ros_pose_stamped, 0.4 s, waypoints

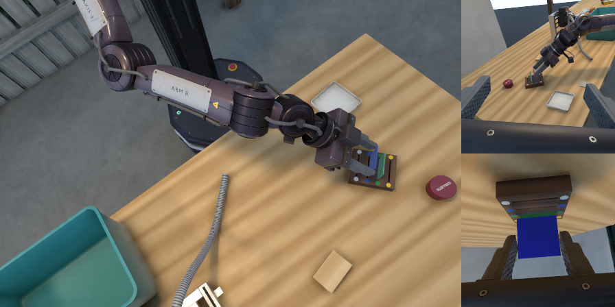R 768 -76 70, 66 43 -61, -54 84 1, 49. L 512 286 324, 49 -85 -21, -86 -43 -28, 110. Camera 809 -380 682, -38 16 -91, 67 73 -15
right_pose: {position: {x: 0.7677, y: -0.0759, z: 0.0698}, orientation: {x: -0.251, y: 0.862, z: 0.127, w: 0.423}}
right_gripper: {position: 0.0492}
left_pose: {position: {x: 0.5117, y: 0.2859, z: 0.3236}, orientation: {x: 0.611, y: -0.480, z: 0.584, w: 0.233}}
left_gripper: {position: 0.1100}

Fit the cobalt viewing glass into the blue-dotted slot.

right_pose: {position: {x: 0.7670, y: -0.0760, z: 0.0607}, orientation: {x: -0.252, y: 0.861, z: 0.126, w: 0.422}}
right_gripper: {position: 0.0428}
left_pose: {position: {x: 0.5116, y: 0.2859, z: 0.3236}, orientation: {x: 0.611, y: -0.480, z: 0.584, w: 0.233}}
